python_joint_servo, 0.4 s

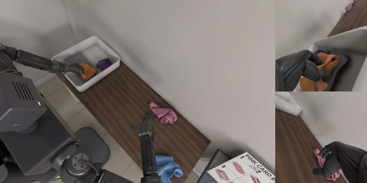R joints 57 72 -78 120 43 -38 41, 494 -237 931, 15 7 -99, 90 41 17, 40, tips 12 13 104, 18 65 105, 3 65 105, -11 65 102, -24 68 92. L joints 64 93 -109 119 -29 -15 99, 403 370 864, 29 -1 -96, -90 35 -27, 8, tips 16 -31 103, 18 -52 105, 4 -51 104, -11 -48 102, -23 -49 92. Torso joints 757. Base. Camera 188 -304 1828, 40 24 -89, 70 -70 13
right.servo_j([0.994, 1.262, -1.357, 2.091, 0.742, -0.657, 0.712])
right.gripper.move(0.040)
right.move_thumb(0.012, 0.013, 0.104)
right.move_index(0.018, 0.065, 0.105)
right.move_middle(0.003, 0.065, 0.105)
right.move_ring(-0.011, 0.065, 0.102)
right.move_little(-0.024, 0.068, 0.092)
left.servo_j([1.114, 1.625, -1.911, 2.077, -0.501, -0.265, 1.728])
left.gripper.move(0.008)
left.move_thumb(0.016, -0.031, 0.103)
left.move_index(0.018, -0.052, 0.105)
left.move_middle(0.004, -0.051, 0.104)
left.move_ring(-0.011, -0.048, 0.102)
left.move_little(-0.023, -0.049, 0.092)
torso.move(0.757)
base.move(0.000, 0.000, 0.000)

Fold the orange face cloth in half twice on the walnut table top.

right.move_ring(-0.011, 0.066, 0.103)
right.move_little(-0.023, 0.067, 0.091)
left.servo_j([1.095, 1.603, -1.911, 2.062, -0.459, -0.277, 1.699])
left.gripper.move(0.000)
left.move_thumb(0.014, -0.041, 0.100)
left.move_index(0.017, -0.046, 0.103)
left.move_middle(0.004, -0.049, 0.103)
